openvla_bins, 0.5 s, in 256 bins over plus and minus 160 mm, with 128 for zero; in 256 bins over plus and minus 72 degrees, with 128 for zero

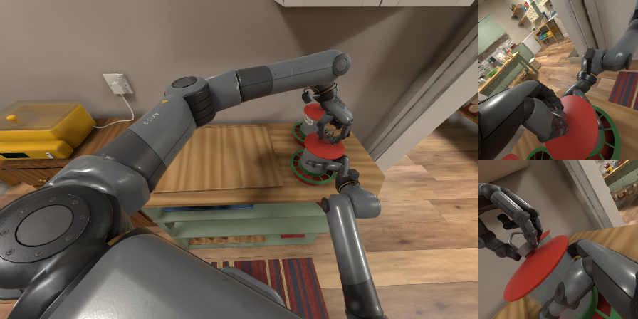R 307 -15 618, -58 -42 70, 80 -45 39, 96, tips 17 -14 121, 29 107 123, 6 101 125, -17 100 122. L 300 -74 549, 1 66 75, -88 -35 31, 23, tips 17 -26 123, 25 -66 124, 6 -66 124, -13 -42 57. Base. Head 25 49. Camera 1312, 0 -65 -76

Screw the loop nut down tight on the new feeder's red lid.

128 128 128 128 128 128 231 128 128 128 128 127 128 128 128 128 128 128 128 128 128 128 128 135 136 83 129 133 128 128 124 128 128 123 128 128 128 128 128 128 128 128 128
